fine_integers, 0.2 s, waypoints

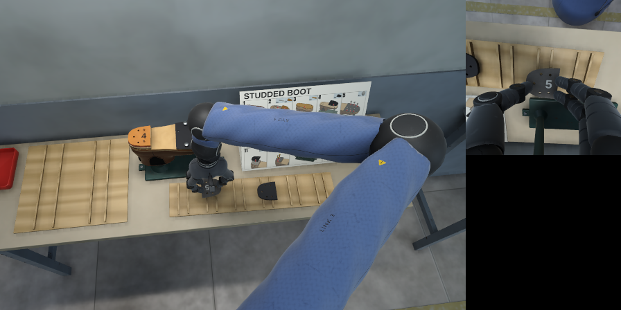R 631 -317 856, 0 0 -100, 0 100 0, 41, tips 0 -32 176, 15 31 178, -15 31 178. Base. Camera 197 -319 1898, 45 -7 -89, -12 -99 2
63111,-31682,85578,67,31396,12,4063,0,-3193,17639,1517,3122,17786,-1517,3118,17797,0,0,0

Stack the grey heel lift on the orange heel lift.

62814,-30771,87075,-2320,31320,30,2571,0,-2656,17489,1517,2682,17685,-1517,2677,17695,-2,-2,-3
